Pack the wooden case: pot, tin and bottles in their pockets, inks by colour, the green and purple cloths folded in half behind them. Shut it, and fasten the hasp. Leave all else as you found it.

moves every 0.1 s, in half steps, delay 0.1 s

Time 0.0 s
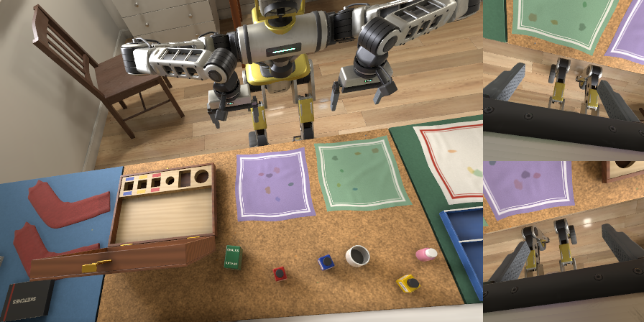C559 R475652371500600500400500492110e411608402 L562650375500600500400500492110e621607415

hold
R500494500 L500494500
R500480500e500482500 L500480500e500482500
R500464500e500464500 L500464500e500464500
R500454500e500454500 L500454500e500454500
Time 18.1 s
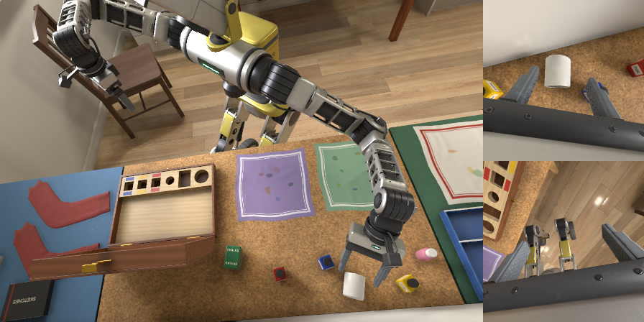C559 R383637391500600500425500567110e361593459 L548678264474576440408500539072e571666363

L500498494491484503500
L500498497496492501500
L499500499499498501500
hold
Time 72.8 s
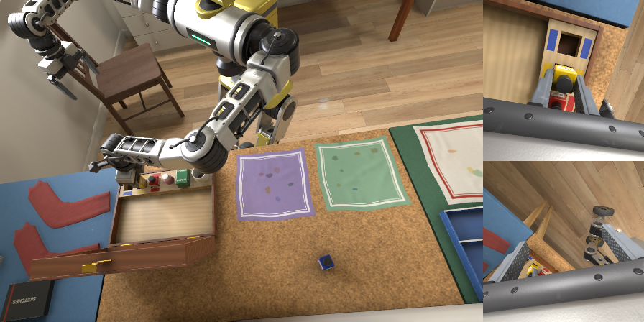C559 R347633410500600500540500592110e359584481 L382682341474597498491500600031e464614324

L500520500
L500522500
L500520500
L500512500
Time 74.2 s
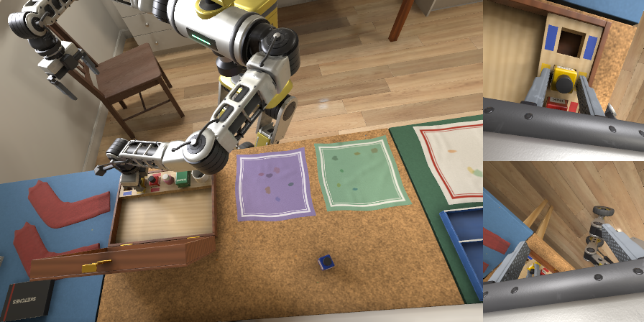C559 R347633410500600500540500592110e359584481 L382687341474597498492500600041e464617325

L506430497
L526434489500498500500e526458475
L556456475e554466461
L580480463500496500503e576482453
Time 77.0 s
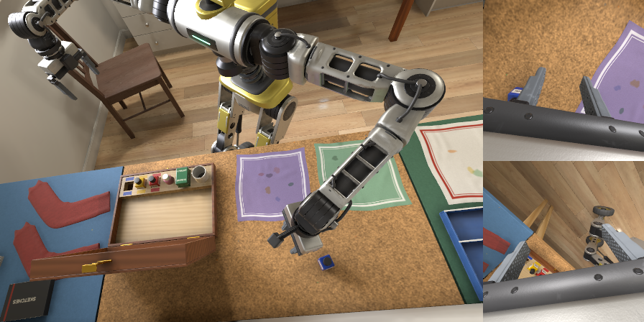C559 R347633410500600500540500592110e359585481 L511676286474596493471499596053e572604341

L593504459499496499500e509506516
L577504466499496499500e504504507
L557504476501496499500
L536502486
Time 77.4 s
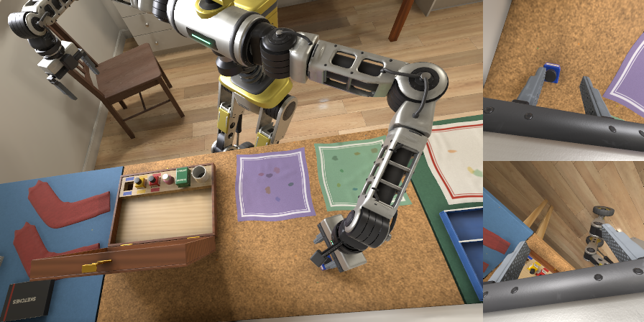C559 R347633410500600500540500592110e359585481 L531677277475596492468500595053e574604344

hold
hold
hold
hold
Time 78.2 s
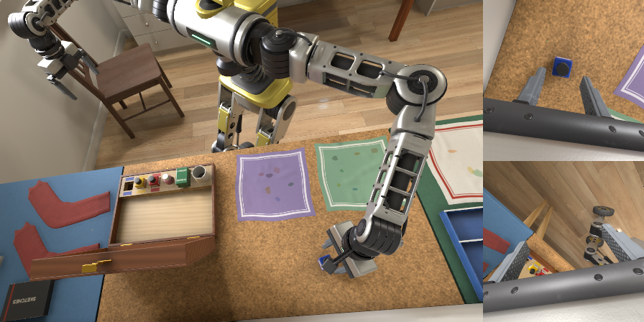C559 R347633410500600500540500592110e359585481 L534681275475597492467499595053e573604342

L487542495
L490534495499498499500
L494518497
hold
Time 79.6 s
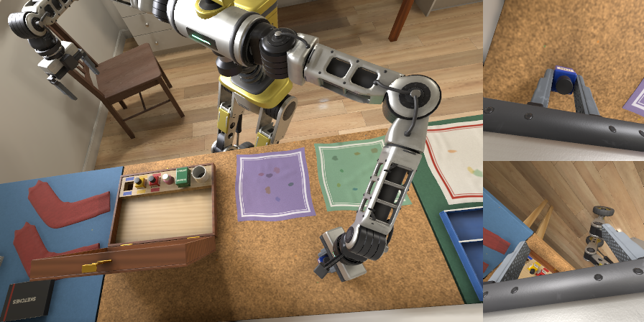C559 R347633410500600500540500592110e359585481 L532689274476597492467500594031e570604339

L508410512
L478418521501502501500e516500529
L442440532501504501500e507504513
L414468537500504500500e497502494
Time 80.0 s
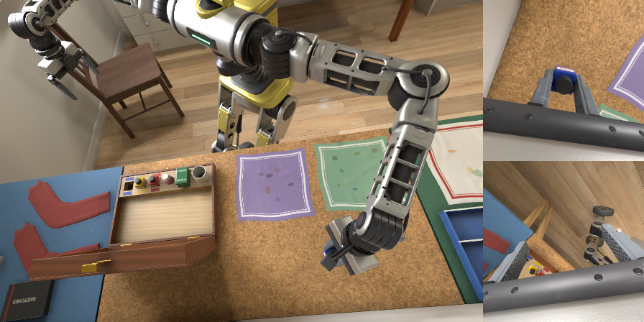C559 R347633410500600500540500592110e359585481 L532672277475597492467500594031e575604346

L403488539500504500500e489500483
L398498541500506500500
L398498538
L398498538501504501500
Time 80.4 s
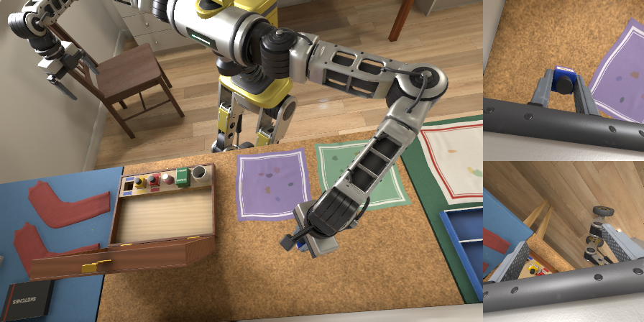C559 R347633410500600500540500592110e359585481 L512667285475597492470500595031e573604343

L397498539501506501500
L398498541500506500500
L400496539500504500500
L400498539501504501500
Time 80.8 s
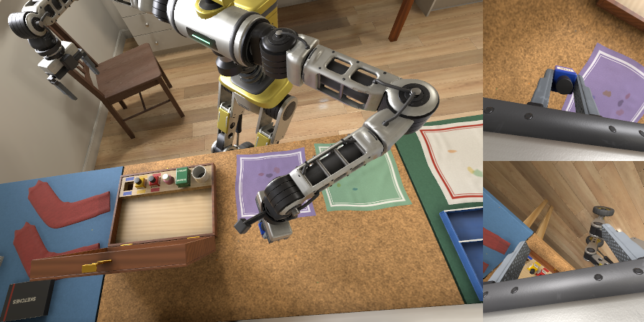C559 R347633410500600500540500592110e359585481 L489667294475597493474500596031e565604332

L400498539501506501500
L398498538499506501500e427500443
L398496538499504501500e418496448
L398496538500504500500e411498452
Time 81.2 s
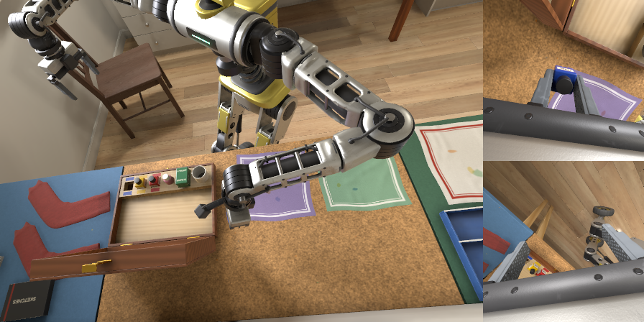C559 R347633410500600500540500592110e359585481 L467667302475597494477500597031e551604320

L400498539500504500500e405500457
L398498541501504501500e401498464
L400496539500506503500
L400496539499506501500
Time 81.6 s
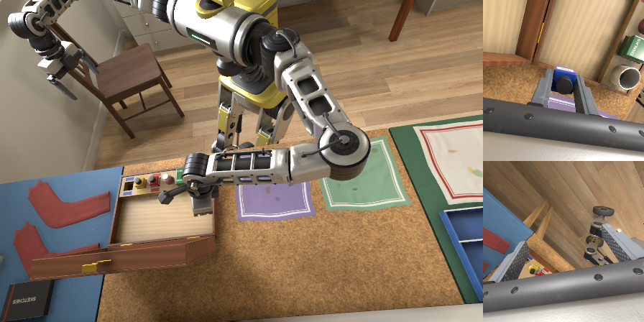C559 R347633410500600500540500592110e359585481 L445666311475597495480499598031e531604311

L400498539500504500500
L398498538500504500500
L398496538500504500500
L400496539499504501500e399496512
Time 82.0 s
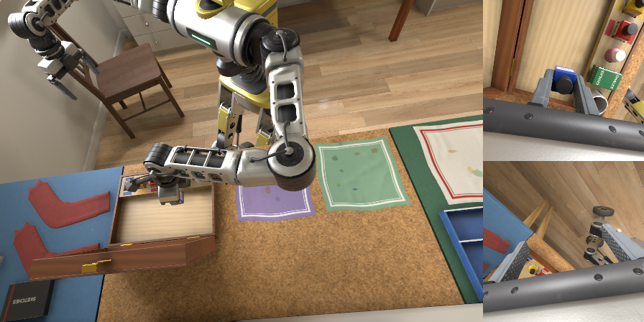C559 R347633410500600500540500592110e359585481 L423666319475597496484500599031e507605308

L400498539500506503500e399498521
L398496538e403500528
L400496539500504500500e403500537
L400496539500506500500
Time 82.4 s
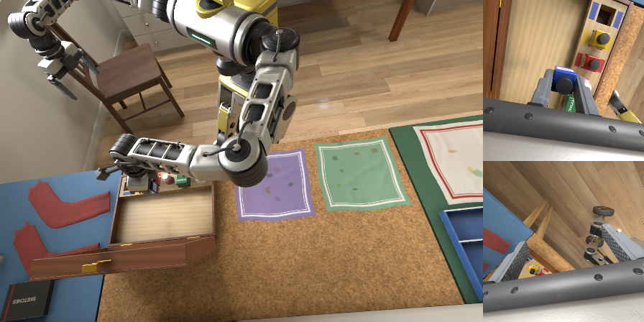C559 R347633410500600500540500592110e359584481 L401665327474597497487499599031e485605312

L398498538499506501500
L400502536499504501500
L408512534499504501500
L433536525
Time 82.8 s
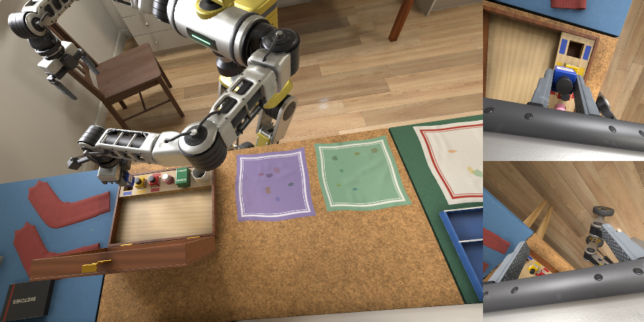C559 R347633410500600500540500592110e359585481 L379665336475597498491500600031e463606324

L459558514500502503500
L480560505
L494548500e494520511
L501526499
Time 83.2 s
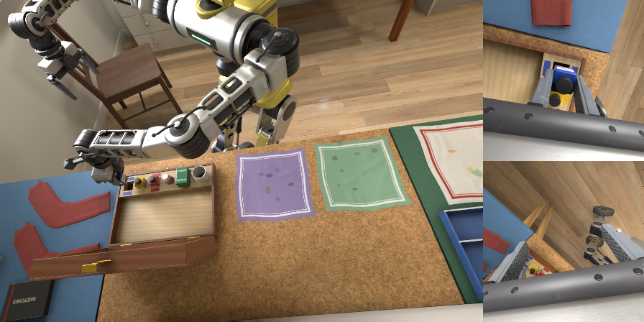C559 R347633410500600500540500592110e359585481 L368675340474597498492500600031e454613334

L501508499
hold
hold
L501504499
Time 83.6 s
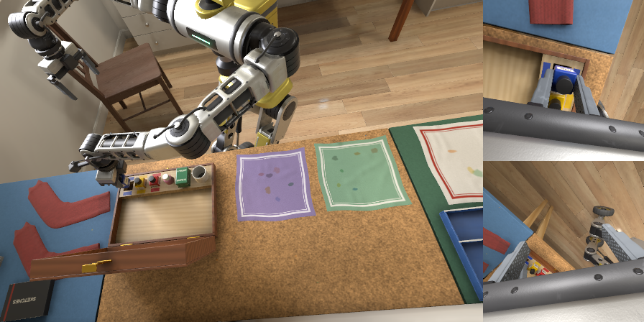C559 R347633410500600500540500592110e359585481 L368679340473596498492500600031e454614335

L502508496500498500500
L502512496
L501514499
L500516500
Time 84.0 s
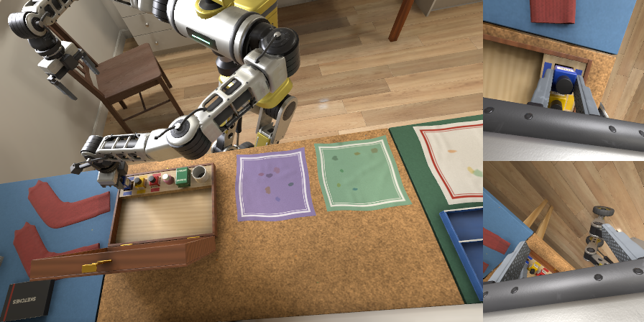C559 R347633410500600500540500592110e359585481 L368680339474596498491500600031e454615335

L500516500
L500516500
L500518500
L500522500
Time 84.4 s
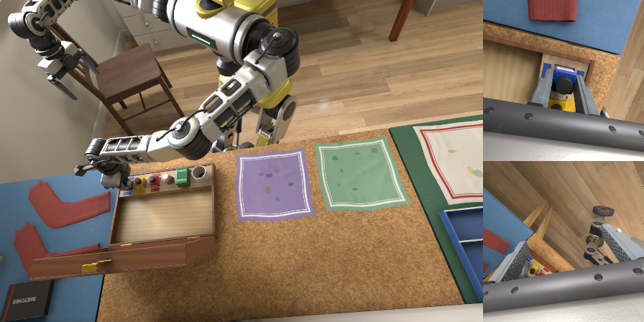C559 R347633410500600500540500592110e359585481 L368684339473596498491500600031e454617335

L500522500
L500514500
hold
hold
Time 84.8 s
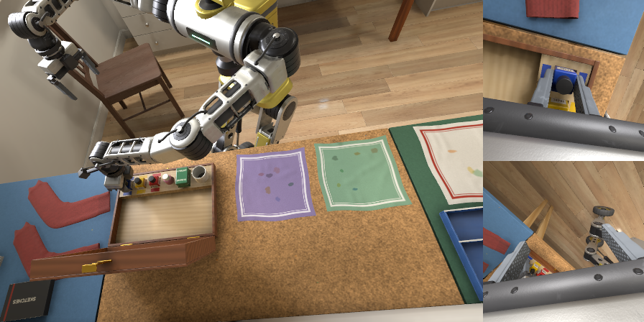C559 R347633410500600500540500592110e359585481 L368688339474596498491500600031e453619337

L499500501500500500510
hold
hold
hold
R503502497500500500496 L501496499
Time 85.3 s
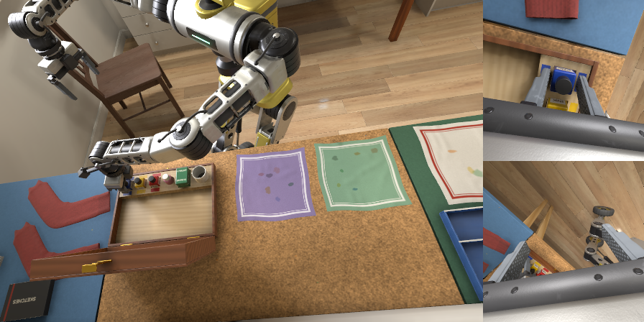C559 R347633410500600500540500592110e359585481 L368688340474596498491500600041e453619337

R517508486500504500500 L501478499
R536516474500508500493 L500454500
R556524461501512501500 L504434499501502499500
R572532449500516500493e493478452 L516426493500506497500e514454474
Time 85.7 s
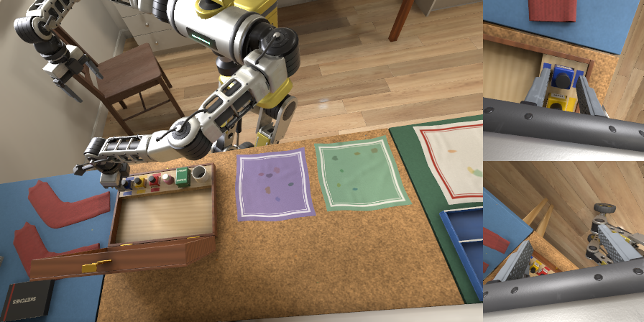C559 R352635406500600500544500590099e359584479 L368681340473596498492500600041e454617335

R580536442500518500500e493474440 L543444482499516496500
R582536442499518501493e495474433 L573470473500526494500
R584536440500516500500 L590490467502534493500
R583536439499518499493 L597498463500536492500
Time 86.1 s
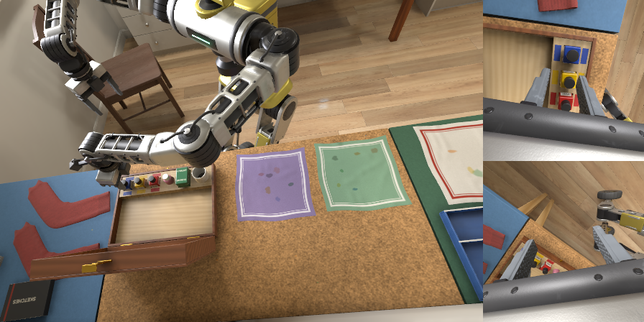C559 R370643394499600501555500584085e357579466 L380671335477597501506500600041e462609326

R583536439499518499500 L597502463499538490500
R582538442499518499493 L600504464497538491500
R582536442499518499500e519492403 L600504464497538491500e580492463
R583536439499518501492e526492399 L600504461497536491500e579490467
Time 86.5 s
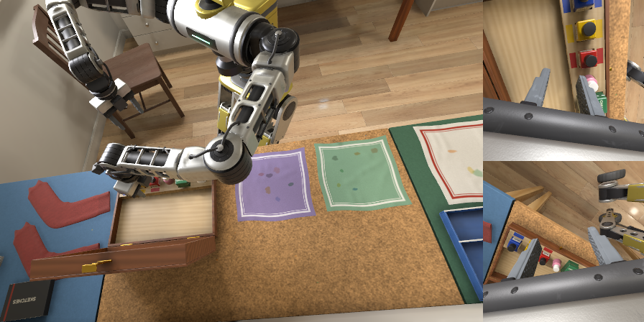C559 R388651381500600501566500575071e358576446 L401671327483598505533500594041e479609315

R583536439499518501500e533500398 L599502462497536491500e579492476
R584538440499518499493e537508402 L600504461496538490500e578494478
R581536440499518499500 L599504462495538491500e583494486
R581536440499518499493 L597504461495536494500e584492490
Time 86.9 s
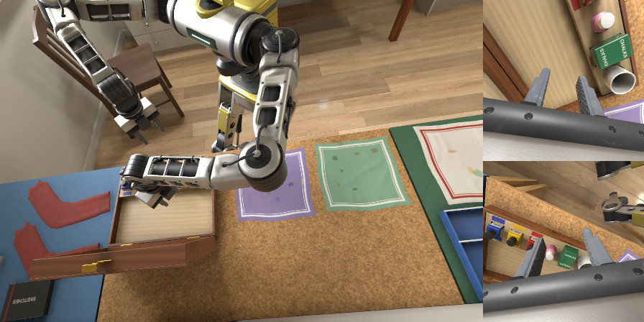C559 R406660368500600501575500566056e365576424 L423671319491599506558500581041e497607309

R582536442500516500500 L597502461495536494500
R582536442500516500494 L597502461495536491500
R580534442497518500500 L593500462493536493500
R574534447497516500497 L587502465495532494500
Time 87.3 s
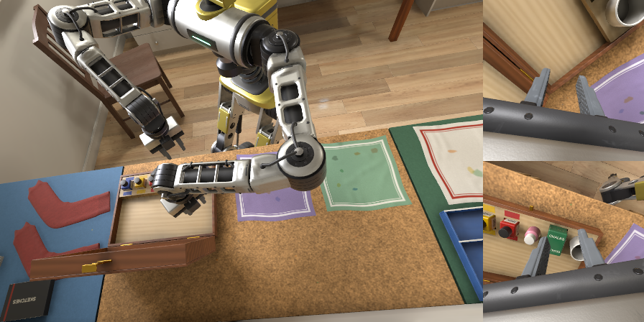C559 R424667355500600501583500555043e378582405 L444672311497600503578500562041e515606308

R558526459499512499500e554518452 L569502471496526496500
R539516472500508500500e539510469 L547502480497518497500
R519508485 L524500491
L509500497499502499500
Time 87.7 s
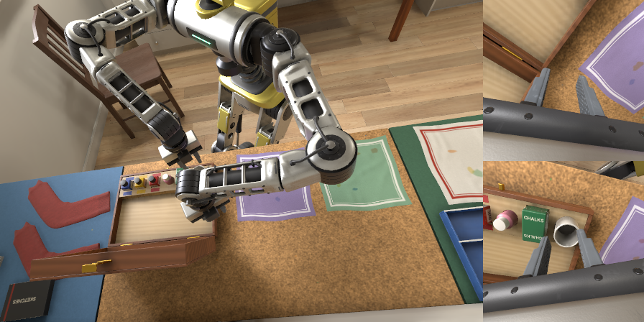C559 R435672347500600501588500548040e389586394 L458672305499600501588500548041e528605310

R497500500499500499500 L500500500
R497500500
L497500500500500500500 B500500501
B500500505
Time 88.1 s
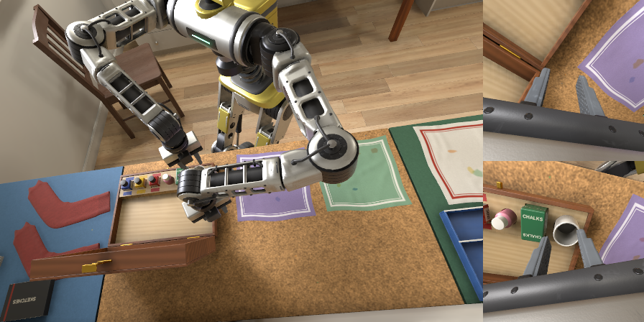C559 R435672347500600500588500548040e390587394 L458672305500600500588500548041e529605310

B500500512
B500500521
L503500500 B500500530
B500500539
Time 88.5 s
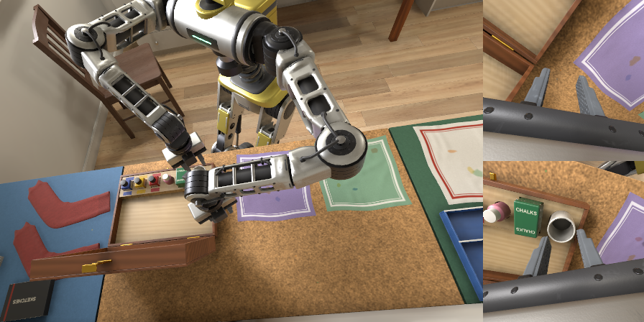C559 R439673345500600500585500552040e391587391 L463672304500600500586500552041e533605312

B500500547
B500500553
B500500559
B500500566
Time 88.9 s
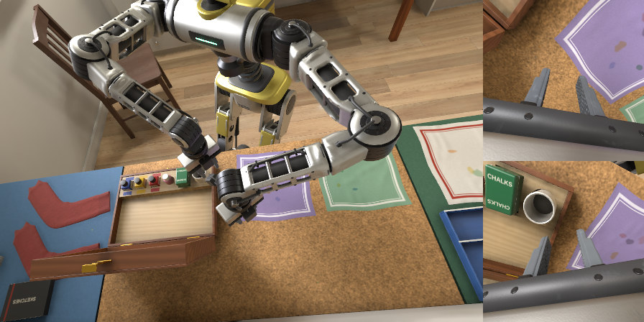C559 R452673341500600500577500564040e397587379 L482672304500600500577500564041e548605321

R503500500 B500500571
L503500500 B500500575
B500500578
B500500580
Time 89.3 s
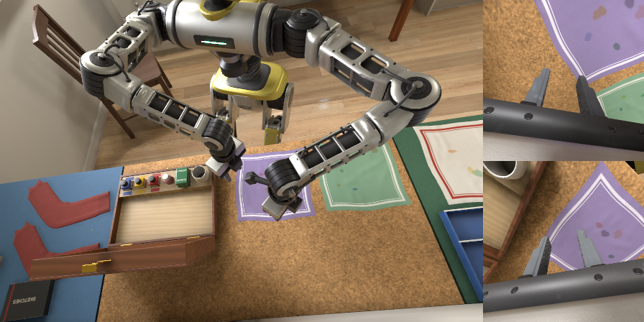C559 R472673337500600500561500579040e409587364 L510672308500600500561500579041e570605339

B500500581
B500500581
B500500581
B500500579
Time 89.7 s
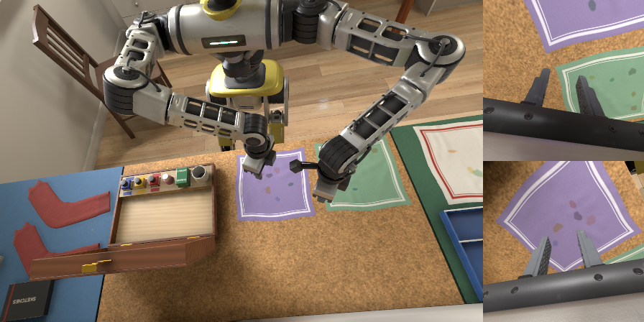C559 R494673339500600500540500592040e427587349 L538672320499600500540500592041e589605364

B500500576
B500500572
B500500568
B500500563
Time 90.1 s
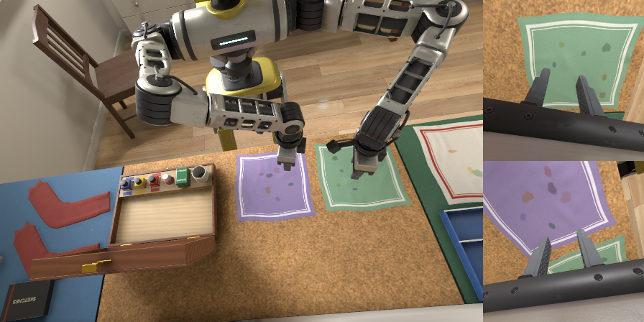C559 R514673345500600500518500598040e447587340 L561672336499600500518500598041e601605392

B500500557
L499500499 B500500550
R499500499 B500500542
B500500534
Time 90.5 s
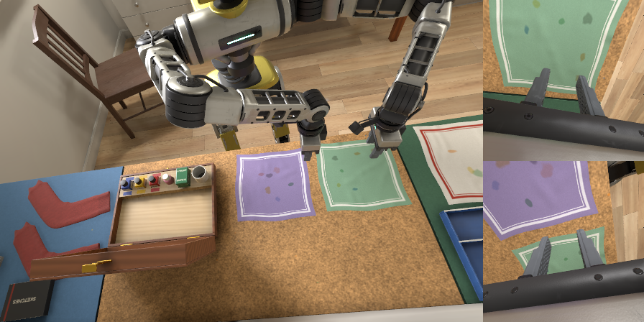C559 R528673353500600500501500600040e463587336 L575672352499600500502500600041e605605414

B500500526
L499500499 B500500517
R499500499 B500500508
hold
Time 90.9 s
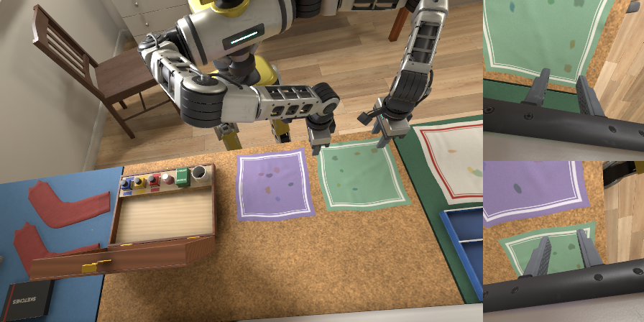C559 R533673356500600500494500600040e471587335 L580672359499600500495500600041e606605425

hold
hold
R510512488 L510514488
R523528475 L524528472
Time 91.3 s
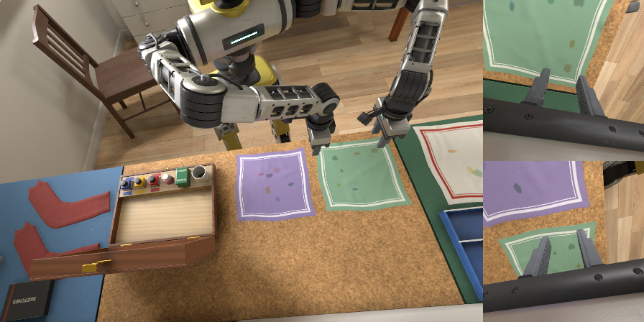C559 R533673356500600500494500600040e471587335 L580672358499600500495500600041e606605425

R537544460500502500500 L537544457500502500500
R547554451 L544556448
R545562452500502500500 L543566449500502500500
R538568459 L538568456
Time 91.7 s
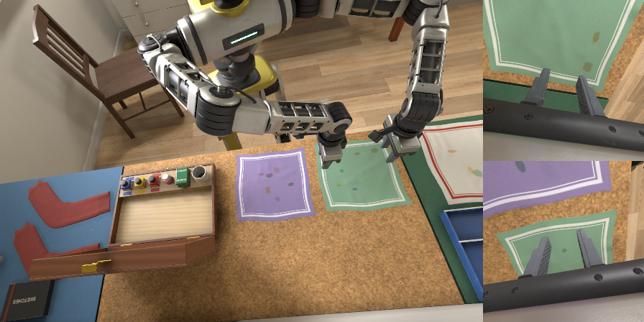C559 R541683347500600501495499600040e476596336 L589683349499600500496500600041e604608418

R523562475 L522562474
R507554490e501552507 L507554490
R500540497 L500540497
R499528499 L500528500
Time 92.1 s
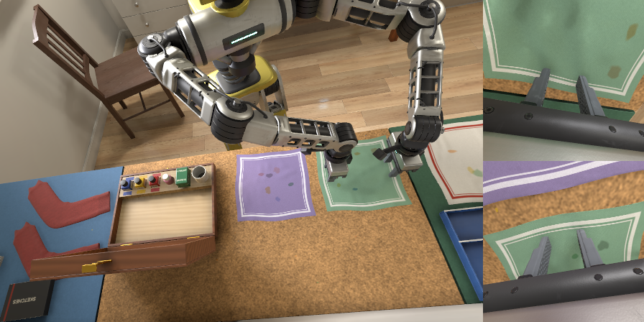C559 R545696343499600501496499600040e480609340 L592696344499600501496499600041e601615411

R500514500 L499514501
R499510501500500500493 L499510501500502500492
L496510501
R497510500500500500492 L496510501500500500492
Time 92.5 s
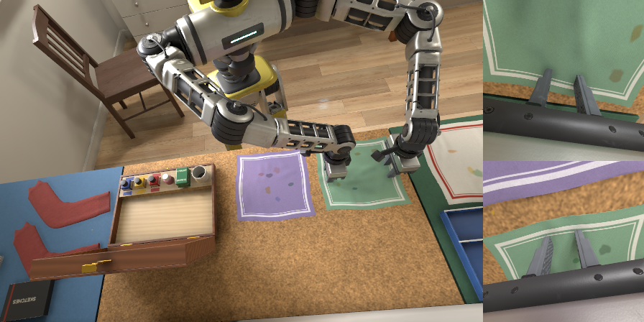C559 R545697342500600500496500600034e480612340 L592697344500600500497500600034e601616410

R494510500
R494510500500500500492 L496510501501500501492
R493510498 L494510500
R493510498501500501493 L494510500500500503493
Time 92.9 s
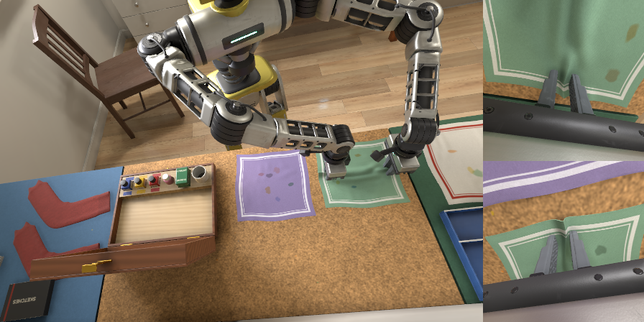C559 R545697343501600500496500600020e480611340 L592697344500600500496500600019e601616410

L493510501
R493510498500500503493 L493510501501500501494
R490510498500500503493 L491510503501500501494
L492510500
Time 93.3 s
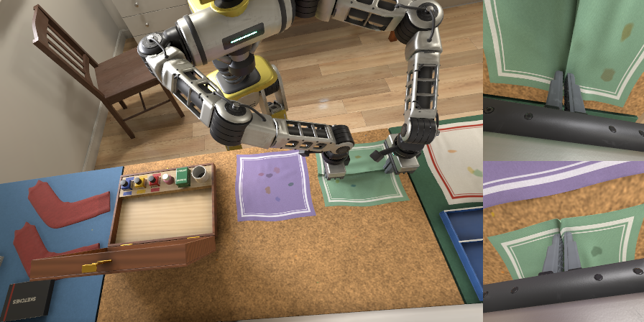C559 R545697343501600500496500600004e479611340 L592697344500600500496500600005e601616410

hold
hold
L492508500500502503495
hold
hold
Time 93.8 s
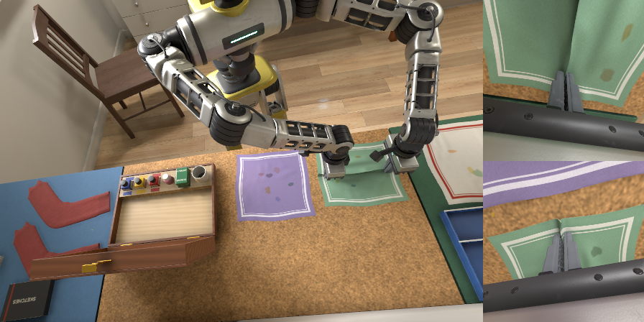C559 R545697343501600500496500600004e479611339 L592697344500600500496500600002e601616411

R492488497 L494488500501500501500e503488503
R492464497 L494464500e506478503
R499432499500500500495 L499432499e508470509
R500414503 L501414501e509462513
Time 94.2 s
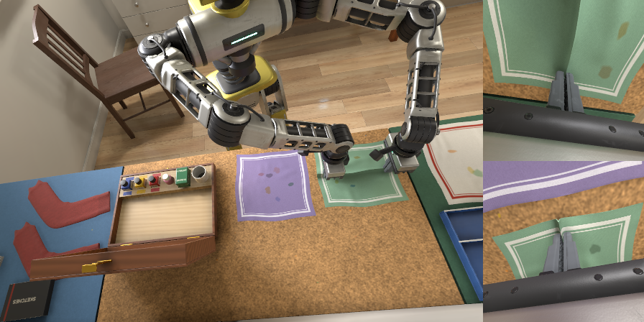C559 R543694342500600500496500600003e478609338 L591694344500600500497500600002e601614411

R501408501 L501408501
R500408500 L500408500
R497406497 L497406500
R492406497 L493406501500498500500
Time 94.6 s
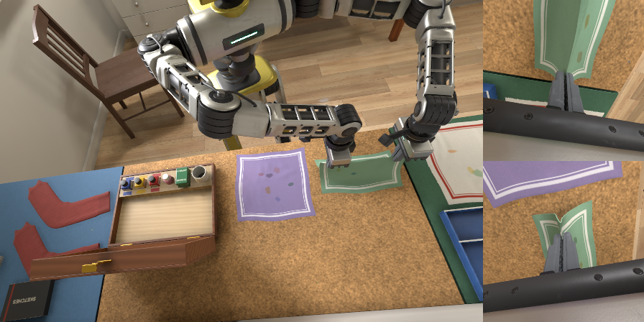C559 R544674342500600500496500600002e475597336 L591674344500600500497500600002e603606414

R479412492497494500500 L476412501497494500500
R462422486494490500500 L456422500497490500500e499464501
R440442477494484500500 L431442499494484500500
R425462469492480500500 L412460500492480500500
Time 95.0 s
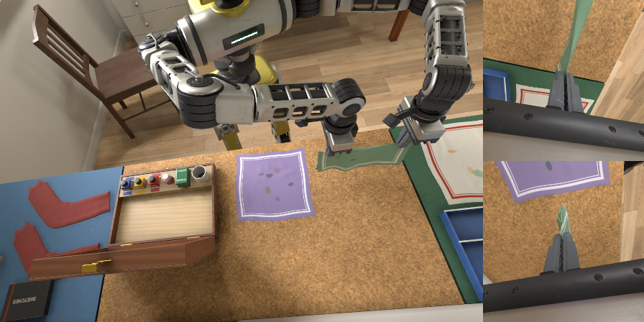C559 R539655340500600498492502600002e469585334 L586655344500600498492502600002e603599415

R416480466492478500500 L402480498490478498500
R413490466490478498500 L401490500490478498500
R412496465490478498500e409480482 L398494500490478498500
R412496465490478498500e408482487 L397494501490476498500
